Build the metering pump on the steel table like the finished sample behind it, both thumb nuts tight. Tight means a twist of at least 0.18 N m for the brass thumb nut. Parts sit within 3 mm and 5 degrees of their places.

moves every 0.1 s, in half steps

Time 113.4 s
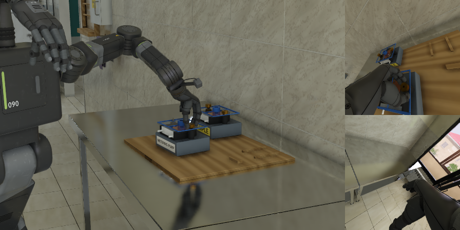C513 R431537549500600500576500435096t515488623i521606624m504606625r487607622l472604602e352534540 L516619727500600500442500419029t515475625i523431625m506431625r490460566l479461560e460547769

L498498498500508500500
L498496498500516500500t500496499i500502500m500502499
L498496498500526500500t501489496i499505498m499505497r500500498l500499498
L498498500500554500500t501483494i499508497m499508496r500500497l500500497
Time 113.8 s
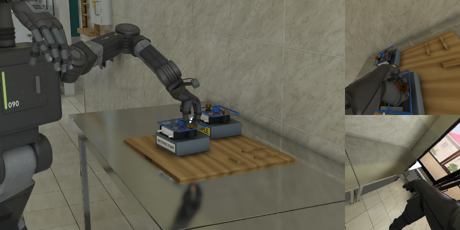C513 R431537549500600500576500435096t515488623i521606624m504606625r487607622l472604602e352534540 L516619727499600500433499426019t515469624i523435625m506434625r490460566l479461559e458545770

L498498500500586500500t501482494i499508497m500509496
L498496502500604500500t501477492i499510497m500511496r500500497l501500497
L498496502500608500500t501476491i499510497m500511496r500500497
L498496502498600500500r500500497l501499498
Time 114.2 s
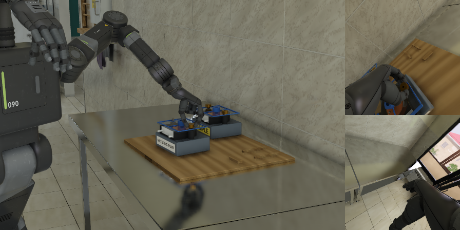C513 R431537549500600500576500435096t515488623i521606624m504606625r487607622l472604602e352534540 L516620727499600501404499472016t516468624i524437624m506435624r490460563l479461556e445533773

L498498502498594500500t501478492r500500497l500500498
L500498500498578500500t500481493i498509497m499511496r500500497l500500498
L500496500500552498500t500483494i498508498m499510497l500500498
L500496500500532498500t499485495m500508497r500499498l500499498e518456466
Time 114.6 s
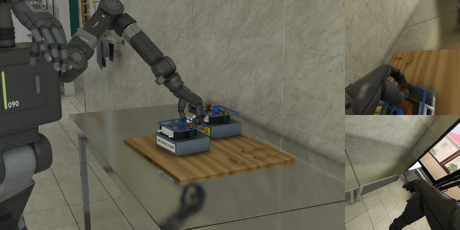C513 R431537549500600500576500435096t515488623i521606624m504606625r487607622l472604602e352534540 L516619727499600501406499534016t516467624i523436625m506435625r491460559l479460553e443521768

L502496500500522498500t499486495i499507498e518468472
L502498500500520500500t499488496i499507498m500507497r499499499
L502496502500520500500t499489496i499505498m500506498r499499499l500499499e492520516
L500496502500522500500t498489497i499505499
